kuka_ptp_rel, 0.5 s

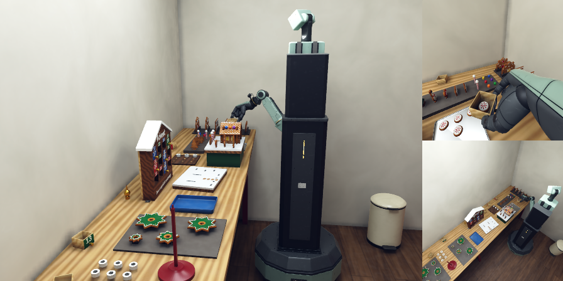R joints -54 4 133 21 -91 31, 254 455 1023, -40 41 -82, 71 70 0, 33, tips 20 21 149, 19 92 150, 8 54 76, -13 51 68. Torso joints 665. Base. Camera -2311 158 1611, 94 18 -28, 18 -98 -2

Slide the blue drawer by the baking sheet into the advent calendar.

PTP_REL {A1 -21.65, A2 11.03, A3 3.59, A4 -25.72, A5 -11.59, A6 21.72}
GRIP(17.8)
